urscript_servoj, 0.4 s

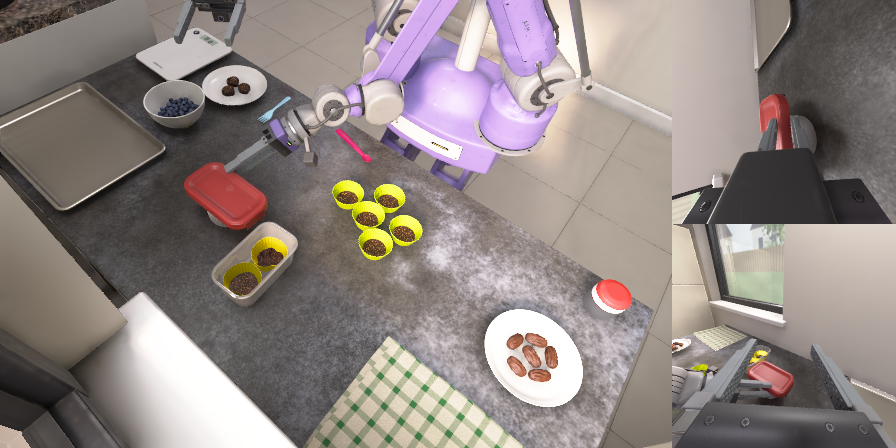R joints 45 3 132 90 80 89, 407 -291 1053, 81 58 -12, 57 -82 -6, 80. L joints -38 33 152 -27 25 -50, 465 -188 830, 77 -41 -49, -54 0 -84, 19. Torso joints 276. Camera 809 326 1480, -48 -34 -81, -65 76 7
servoj([0.7809, 0.0589, 2.2960, 1.5696, 1.3971, 1.5495]) # right
rq_move(0) # right
servoj([-0.6647, 0.5705, 2.6588, -0.4741, 0.4308, -0.8714]) # left
rq_move(196) # left
set_torso([0.276])

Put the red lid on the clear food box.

servoj([-0.7024, 0.5018, 2.4813, -0.8626, 0.6478, -0.3586]) # left
rq_move(255) # left
